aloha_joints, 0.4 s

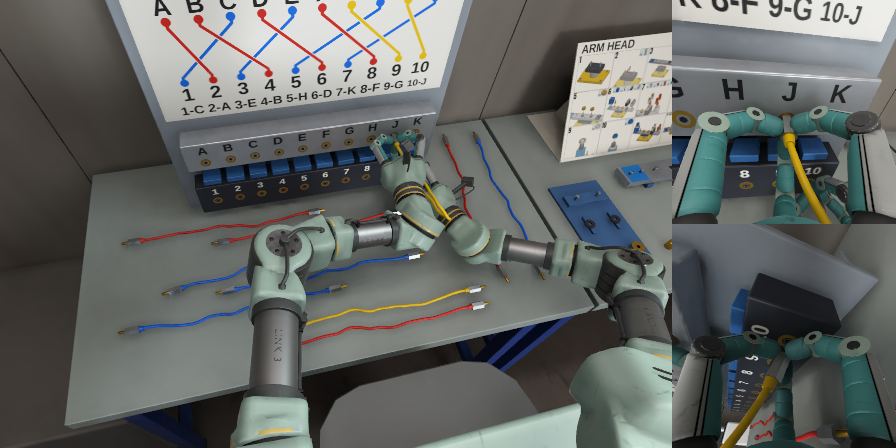R joints 58 43 -86 93 -31 -43 -45, 696 -181 923, 95 31 -6, -11 16 -98, 8, tips 0 -13 131, 9 5 131, -11 6 131. L joints 83 -4 -104 78 21 -92 -103, 700 -129 1044, 99 -11 -2, -8 -81 57, 9, tips 0 15 131, 9 -4 130, -11 -5 131. Torso joints 354. Base. Camera 74 168 1698, 55 -16 -82, -23 -97 3
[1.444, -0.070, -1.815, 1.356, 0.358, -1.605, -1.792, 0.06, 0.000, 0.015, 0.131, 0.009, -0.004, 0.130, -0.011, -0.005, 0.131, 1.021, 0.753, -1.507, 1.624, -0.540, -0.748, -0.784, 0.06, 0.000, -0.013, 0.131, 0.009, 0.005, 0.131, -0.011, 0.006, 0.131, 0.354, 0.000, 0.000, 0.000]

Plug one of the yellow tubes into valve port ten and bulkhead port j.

[1.444, -0.072, -1.816, 1.352, 0.355, -1.603, -1.792, 0.00, 0.000, 0.005, 0.124, -0.001, 0.004, 0.122, 0.005, 0.005, 0.116, 1.026, 0.744, -1.507, 1.606, -0.542, -0.737, -0.784, 0.00, 0.000, -0.003, 0.124, -0.003, -0.002, 0.122, 0.001, -0.002, 0.121, 0.354, 0.000, 0.000, 0.000]
